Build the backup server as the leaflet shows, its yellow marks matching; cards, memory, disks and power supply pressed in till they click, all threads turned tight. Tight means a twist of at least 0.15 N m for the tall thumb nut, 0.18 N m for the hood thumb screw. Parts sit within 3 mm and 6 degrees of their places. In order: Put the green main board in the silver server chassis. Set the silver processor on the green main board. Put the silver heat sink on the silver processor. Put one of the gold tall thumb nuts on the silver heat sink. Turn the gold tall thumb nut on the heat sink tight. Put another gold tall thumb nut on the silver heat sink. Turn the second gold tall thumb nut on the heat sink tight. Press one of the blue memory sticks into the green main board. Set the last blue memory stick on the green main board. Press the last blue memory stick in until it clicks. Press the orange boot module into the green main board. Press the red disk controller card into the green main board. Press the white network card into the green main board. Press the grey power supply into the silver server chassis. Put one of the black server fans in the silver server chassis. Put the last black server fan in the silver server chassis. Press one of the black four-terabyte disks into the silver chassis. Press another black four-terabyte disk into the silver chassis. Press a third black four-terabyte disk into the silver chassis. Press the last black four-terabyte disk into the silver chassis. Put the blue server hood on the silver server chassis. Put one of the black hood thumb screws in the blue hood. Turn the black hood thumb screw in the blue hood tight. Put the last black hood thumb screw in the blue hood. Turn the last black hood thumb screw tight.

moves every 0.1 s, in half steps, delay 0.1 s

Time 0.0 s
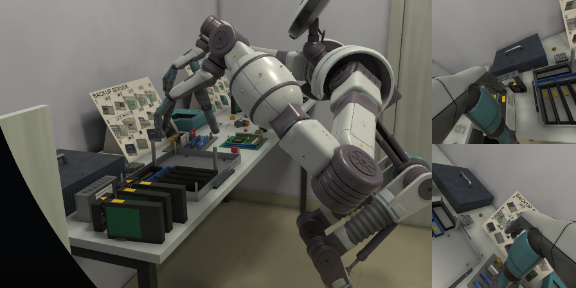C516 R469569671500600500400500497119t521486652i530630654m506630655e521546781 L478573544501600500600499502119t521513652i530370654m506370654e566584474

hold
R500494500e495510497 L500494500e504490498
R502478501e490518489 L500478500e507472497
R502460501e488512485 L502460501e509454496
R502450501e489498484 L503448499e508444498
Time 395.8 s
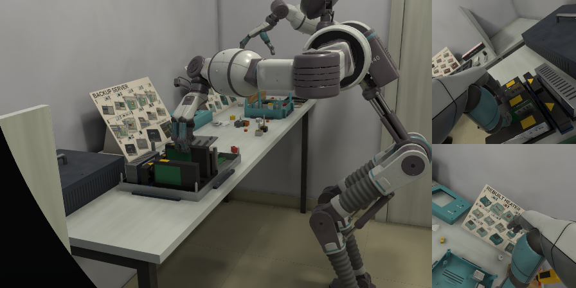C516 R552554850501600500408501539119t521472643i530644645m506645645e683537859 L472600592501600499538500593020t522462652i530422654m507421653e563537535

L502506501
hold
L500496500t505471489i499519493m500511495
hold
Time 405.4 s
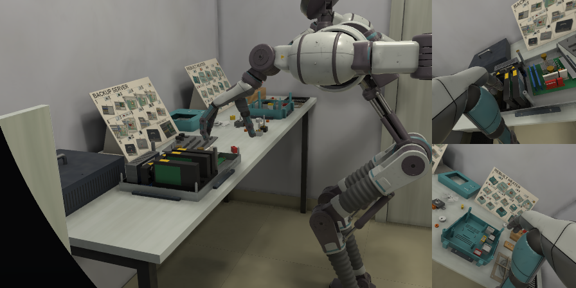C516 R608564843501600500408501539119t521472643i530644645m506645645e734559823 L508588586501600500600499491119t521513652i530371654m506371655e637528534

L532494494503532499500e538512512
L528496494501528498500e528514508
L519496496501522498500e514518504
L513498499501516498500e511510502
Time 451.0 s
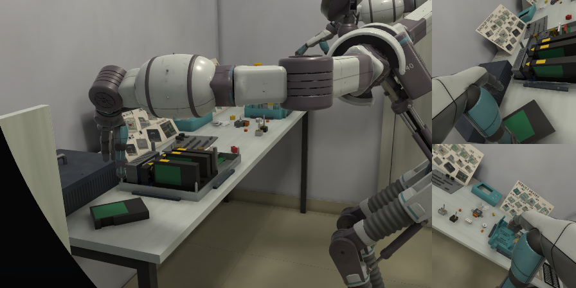C516 R615563785501600500408501539119t521472643i530644645m506645645e747493741 L429593536495600499538501407119t522513652i530371654m506370654e546534489

L498498503501500503500
L497496505502500504500
L498496503502500504500
L497496505504500505500
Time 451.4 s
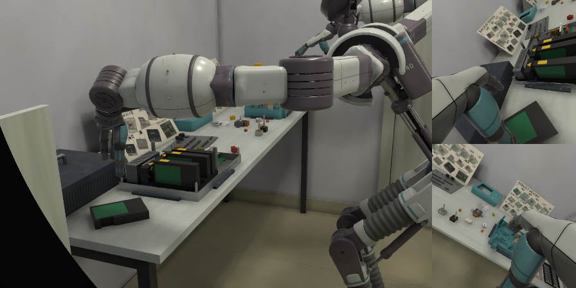C516 R615563785501600499408501539119t521472643i530644645m506645645e747493741 L428593536494600500538503408119t522513652i530371654m506370654e547534489

L496496507504500505500
L494494506504500505500
L495492508504500505500
L495492508505500508500
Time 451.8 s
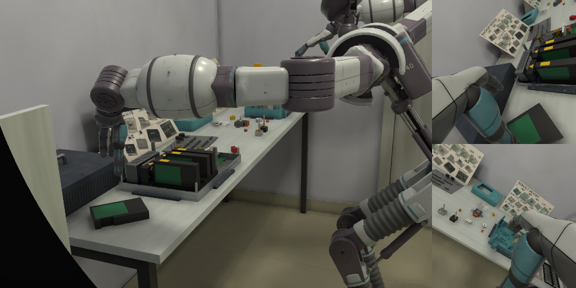C516 R615563785501600500408501539119t521472643i530644645m506645645e747493741 L427591538490599503538506408119t522513652i530371654m506370654e547535488

L492492509505500508500
L492492509506500509500e506496499
L492492509506500509500e507494497
L492490509506498509500e507498497
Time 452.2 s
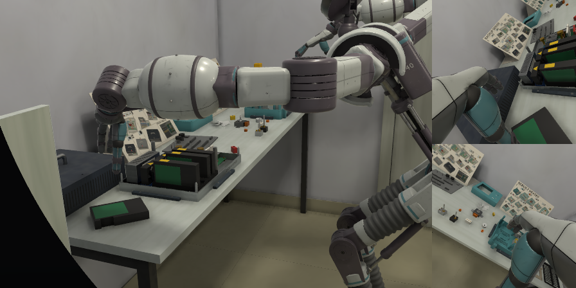C516 R615563785501600500408501539119t521472643i530644645m506645645e747493741 L425590540485599507537512408119t522513652i530371654m506370654e548535488

L491490511506498509500e507502497
L492490514508498510500e507502497
L490490512508498510500
L491488511508498510500
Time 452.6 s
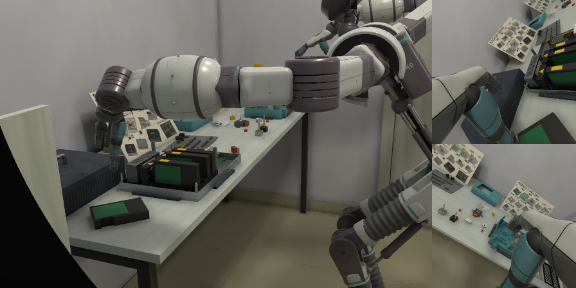C516 R615563785501600500408501539119t521472643i530644645m506645645e747493741 L423588542478597511538519409119t522513652i530371654m506370654e549535487

L491488511508498510500
Re501500498 L490486512510498511500e508500495
L490486512510498511500e507498497
L487484513509496513500e508500498
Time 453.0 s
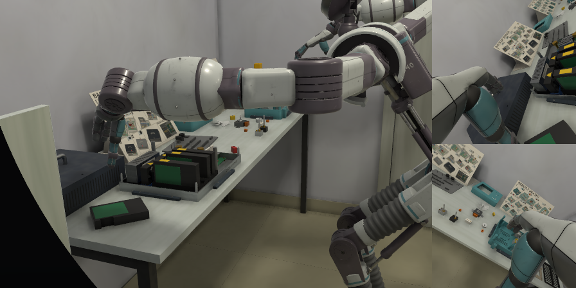C516 R615564785501600500408501539119t521472643i530644645m506645645e747493741 L421585545472594517537527411119t522513652i530371654m506370654e551535486

L488488511509496513500e507504497
L487486513509496513500e508506495
L488486511510496511500e508506498
L488486511510496511500e508506498
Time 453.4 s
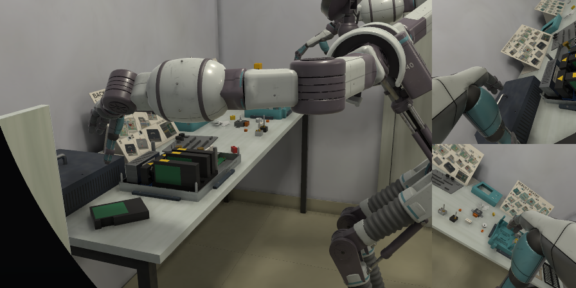C516 R615563785501600500408501539119t521472643i530644645m506645645e747493741 L418582548463590522537536414119t522513652i530371654m506370654e552536486

L487486513510494514500e507510497
L487486513510494514500e507510497
L488486511510494511500e507508497
Re498498499 L486486510510492511500e507508497
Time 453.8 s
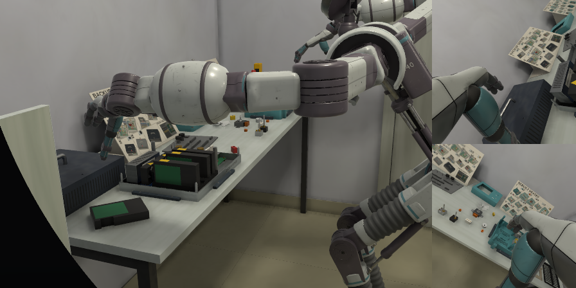C516 R615563785501600500408501539119t521472643i530644645m506645645e747492741 L415579551455585526537545419119t522513652i530371654m506370654e553537485

L486486510510492511500e506510499
L485486512511492512500e506512499
L488488511510492511500e504512498
Re502506501 L486488510510490511500e507510497
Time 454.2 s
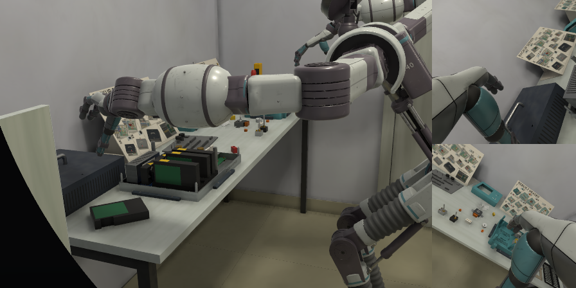C516 R615563785501600500408501539119t521472643i530644645m506645645e747492741 L411576554447580530538553425119t522513652i530371654m506370654e554538484

L486488510510490511500e504510498
L485486512510488511500e503514499
L485486509510488511500e502512501
L486494508509488508500
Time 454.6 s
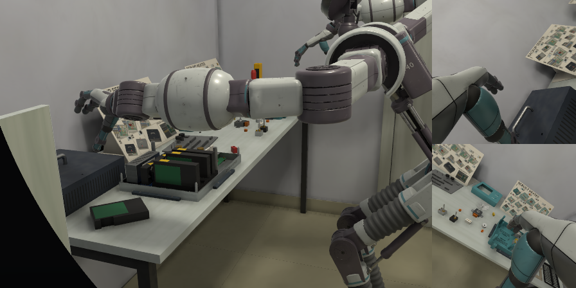C516 R615563785501600500408501539119t521472643i530644645m506645645e747493741 L408572556440574530540561431119t522513652i530371654m506370654e555540484

L487494509509488508500
L486494510507488507500
L487494509507488507500
Re503506499 L487496509508488505500e497506501
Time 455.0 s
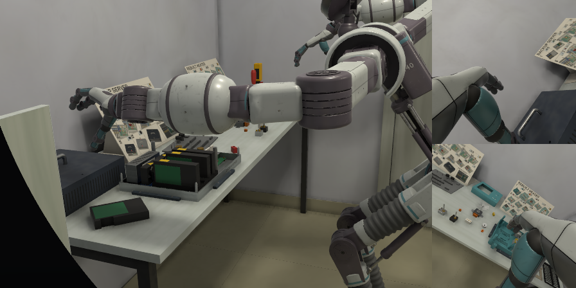C516 R615564785501600499408501539119t521472643i530644645m506645645e747493741 L405571558434569529542567439119t522513652i530371654m506370654e555543484

Re503500502 L487494509508488505500e496502502
L486498510507486504500e494504501
L485504512508484503500e493510503
L483508515508482503500e493514503
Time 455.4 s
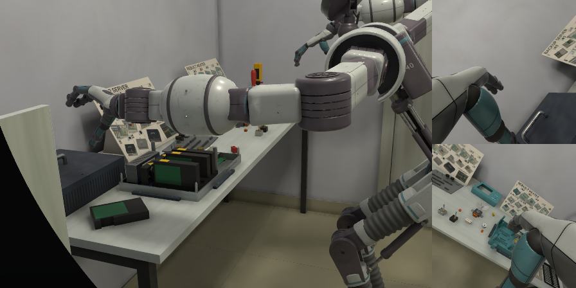C516 R615563785501600500408501539119t521472643i530644645m506645645e747494741 L403570559430566528544570444119t522513652i530371654m506370654e555544484

L485508517508482503500e492512502
L489508514504484500500e492510505
L493508512503486499500e491506504
L494506510503486499500
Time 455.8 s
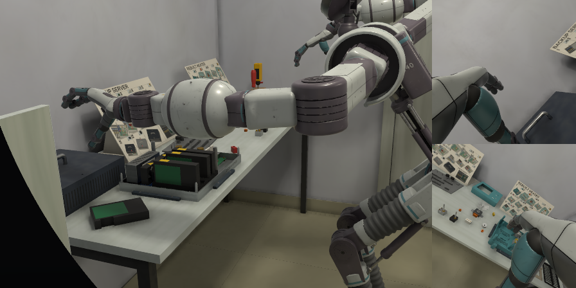C516 R615563785501600500408501539119t521472643i530644645m506645645e747493741 L401571562427565522550573453119t522513652i530371654m506370654e553546485

L494508510504488498500
L494512510502488497500
L495514508498486496500
L496518507496484495500e490500505
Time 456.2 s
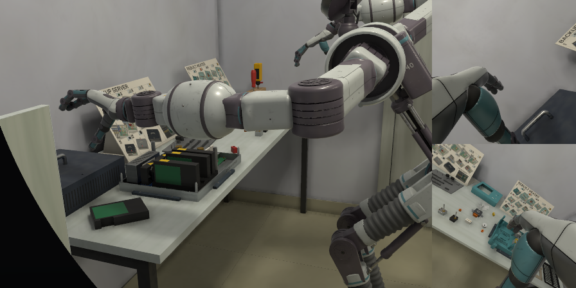C516 R615563785501600500408501539119t521472643i530644645m506645645e747493741 L399574564427566517555572459119t522513652i530371654m506370654e552548486

L496516502497484493500e487496506
L497520498495482492500e490498505
L500528493491480492500e490502505
L500530488489480491500e490500505
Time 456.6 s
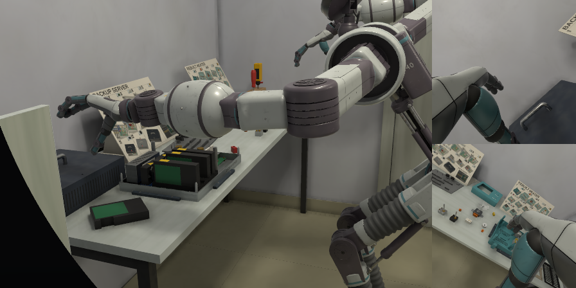C516 R615564785501600500408501539119t521472643i530644645m506645645e747493741 L399578564428570506563568464119t522513652i530371654m506370654e549548487

L504534486486480489500e490500505
L507534481484478488500e490498505
L511536479481478486500e490498505
L517538477480478483500e489500507
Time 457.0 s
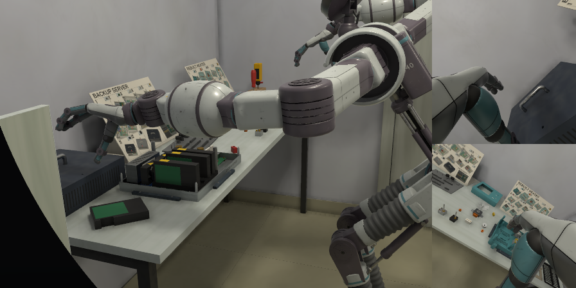C516 R615563785501600500408501539119t521472643i530644645m506645645e747494741 L400585559435575488574559467119t522513652i530371654m506370654e547548488

L521538478479478480500e486498508
L525536475479480480500e485496509
L525530475479480480500e486492508
L528524475481482481500
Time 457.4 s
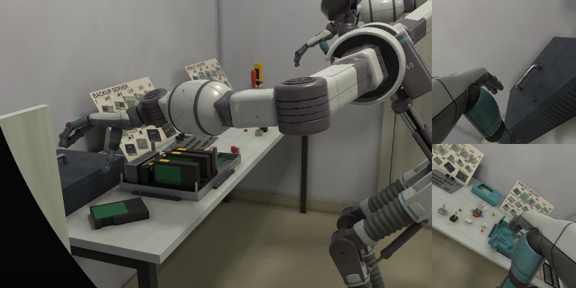C516 R615563785501600500408501539119t521472643i530644645m506645645e747494741 L405593553448579468585544471119t522513652i530371654m506370654e545547490

L529516476482482479500
L528512475484484480500e490492505
L524502477486484482500e489490507
L521492478489484484500e490486505
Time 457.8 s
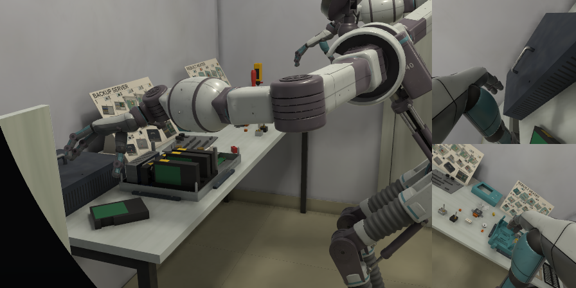C516 R615563785501600500408501539119t521472643i530644645m506645645e747494741 L411596547463580453593529477119t522513652i530371654m506370654e543546491

L519488481493484484500
L514480481495486485500
L513476482497486486500
L512470481499486490500e493486503
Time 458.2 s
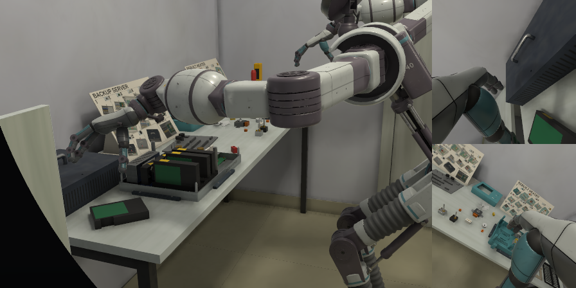C516 R615564785501600500408501539119t521472643i530644645m506645645e747493741 L415593542477581446597518486119t522513652i530371654m506370654e541544492

L509466482501488491500e493480503
L508462484503488492500
L506464487504488493500
L505464489504488493500
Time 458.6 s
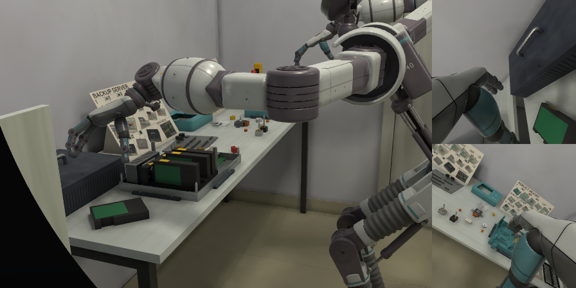C516 R615563785501600500408501539119t521472643i530644645m506645645e747494741 L418586539487582445599512495119t522513652i530371654m506370654e540541493

L505464489504490493500e493486503
L506466490504490493500e496486502
L508466491505492496500e496486500
L507468493505492496500e496490502
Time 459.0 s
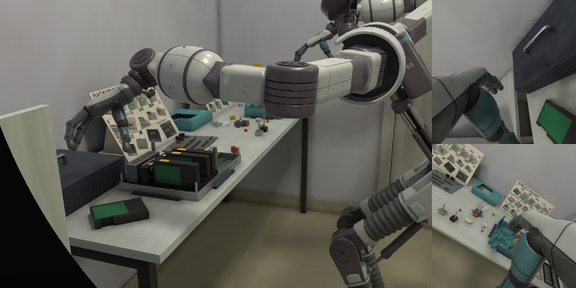C516 R615564785501600500408501539119t521472643i530644645m506645645e747493741 L419579537494585447600508502119t522513652i530371654m506370654e539538494

L507468493503492495500e496490502
L506472494503494495500e495490504
L506476494503494495500e501490503
L506478494505494496500e501492503
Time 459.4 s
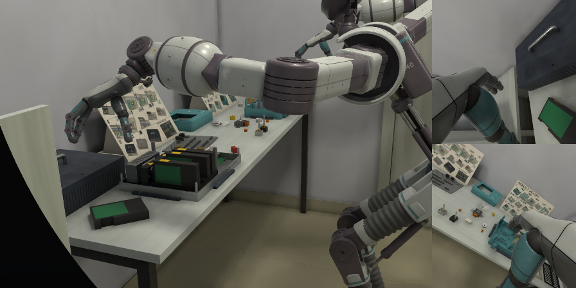C516 R615563785501600499408501539119t521472643i530644645m506645645e747493741 L421573535499586449600505507119t522513652i530371654m506370654e539536494

L508478495505496496500e502492501
L508480495504496498500e502490501
L505482496502496497500e499490502
L505486496e500496500
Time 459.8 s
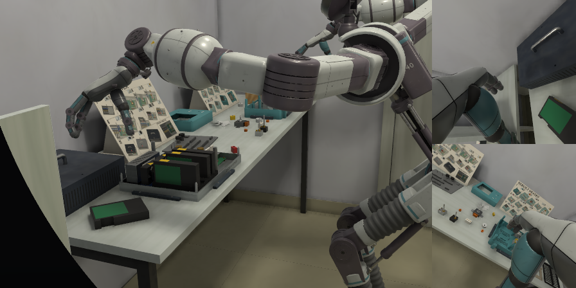C516 R615563785501600500408501539119t521472643i530644645m506645645e747493741 L423569534503588452599502511119t522513652i530371654m506370654e539534494

L504488498502498497500
L504492498
L503492499501498498500
hold
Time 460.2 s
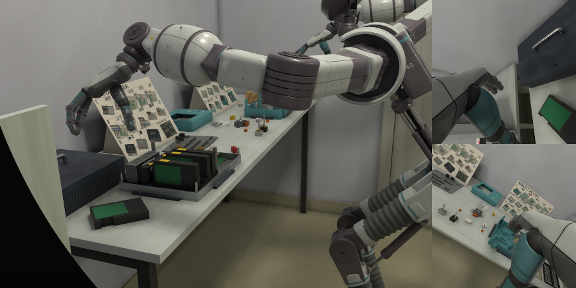C516 R615563785501600500408501539119t521472643i530644645m506645645e747493741 L424566534505588453599500512119t522513652i530371654m506370654e539534494

hold
L500500500
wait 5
Lt499502500i500497499
Lt500510497i500488495m500494497
Lt497519491i500479488m500487492
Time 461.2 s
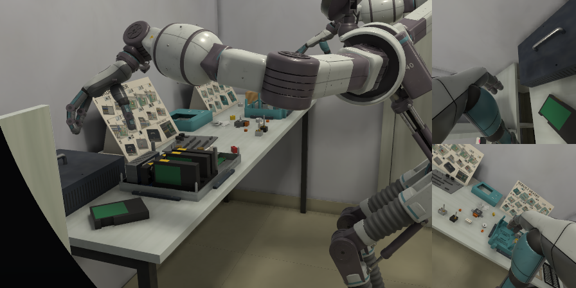C516 R615563785501600500408501539119t521472643i530644645m506645645e747493741 L424566534506588453599500512119t522514652i530369653m506370654e538534494

Lt501525484i500475482m500477484
Lt503522482i500485485m500476481
Lt501512488i500488487
Lt499506493i500494493m500491492
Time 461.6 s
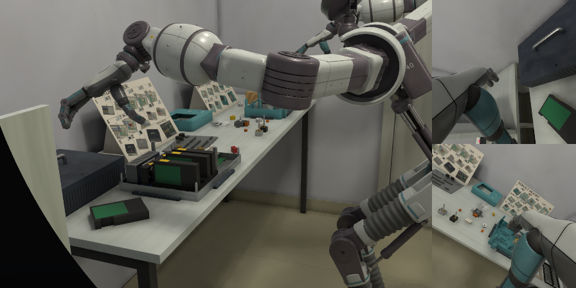C516 R615563785501600500408501539119t521472643i530644645m506645645e747493741 L424566534506588453599500512119t523541635i530346636m506345636e538534494

Lt498502497
Lt500497501i500499500m500500501
R490502501 L500508504500496500500t500493507i500504504m500504504
R473506505 L499520513500490500500t500492508i500505505m500505505
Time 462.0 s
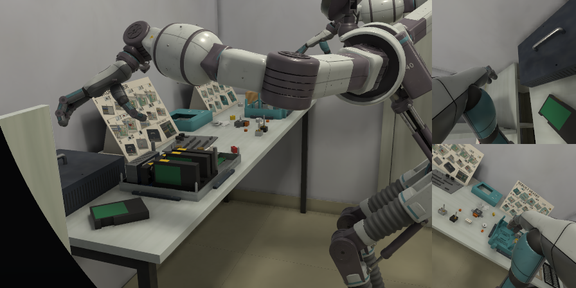C516 R615563785501600500408501539119t521472643i530644645m506645645e747493741 L424566534506588453599500513119t522543631i530340631m506340633e538534494

R450510509 L496542526500482500500t500496503i500506505m500506505
R429514512 L494564536500476500500t500496503i500505505m500505505
R413518514 L494582536501474498500i500505504m500505504
R406520514 L494594532501476498500t500497502i500502501m500501500e463508529
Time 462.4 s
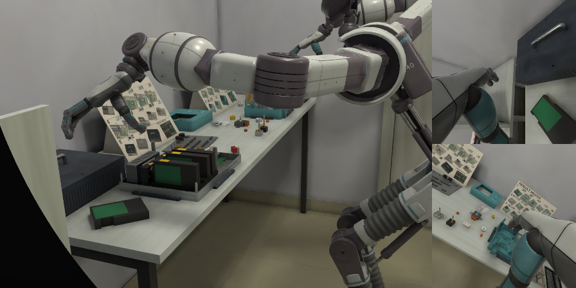C516 R604566787501600499408501539119t521472643i530644645m506645645e740491751 L424576539512588455596500526119t521536638i530347637m506347639e534534498

R402520514 L497598524500482500500t500490506i500507503m500504501e472508525
R402518514 L499600516500490500500t500500501i500501501m500501501e483514515
R404518513 L500600507500496500500t500498500i500503501m500502501e485520512
R406518514 L501602503500498500500t500492503i500507503m500504502e490522508
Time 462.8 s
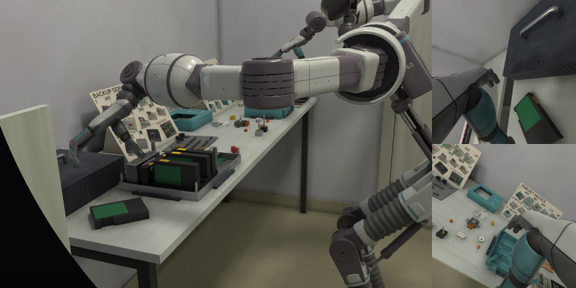C516 R584570790501600499408502539119t521472643i530644645m506645645e723493771 L423597544518588457593499537119t522531642i530352640m506350641e528536503

R413518511 L500594500t500502498i500498499m500499500e494522506
R424514512 L500580500t500497502i500501501m500501501e494518506
R443510509 L502562501t500509496i500495499m500497500
R459510505 L503546499
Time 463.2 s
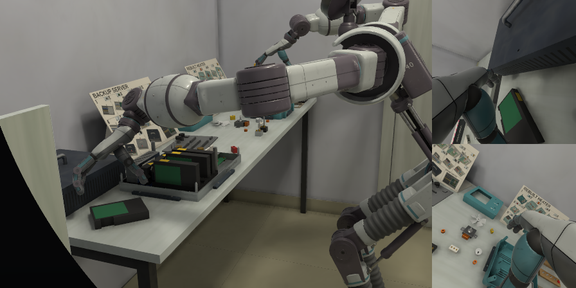C516 R566573793501600499408502539119t521472643i530644645m506645645e707505788 L423615544519588456592499538119t522529643i530353641m506351641e526540505

R475504503 L503526499t500505497
L501512498
L500502500m500500499
hold
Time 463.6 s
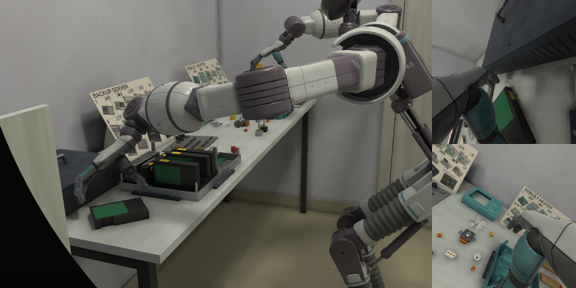C516 R562574793501600499408501539119t521472643i530644645m506645645e701513793 L424620544518588457593499538119t522534640i530351640m506350642e525542506

hold
hold
L503514492
L505528484
L507534481
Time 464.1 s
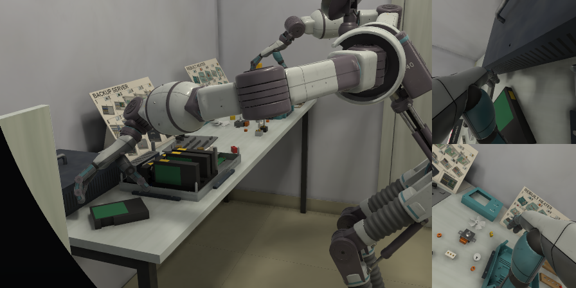C516 R562574793501600500408501539119t521472643i530644645m506645645e701512793 L424621544518588457593500538119t521534640i530351640m506350641e525542505

L506530483
L507526485
L505522489
L504512493
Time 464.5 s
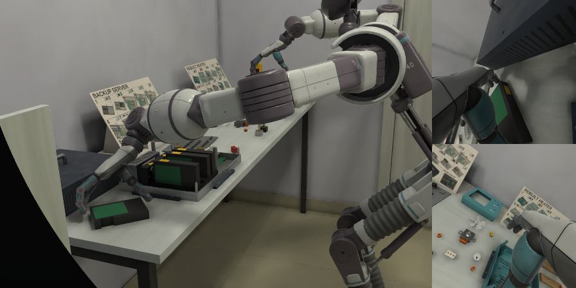C516 R562574793501600500408501539119t521472643i530644645m506645645e701512793 L425627540518588457593499538119t521534640i530351640m506350641e527544504

hold
L500500500
hold
hold
hold
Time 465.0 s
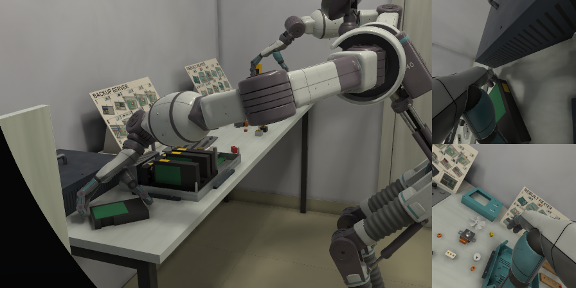C516 R562574793501600500408501539119t521472643i530644645m506645645e701512793 L426629539518588457593499538119t521534640i530351640m506350641e527545504

Lt500496502i500504503m500503503
Lt500493505i500507506m500506506
Lt500490506i500510507m500509507
Lt500495504i500511507m500511507
Lt501503497i500501500m500506503
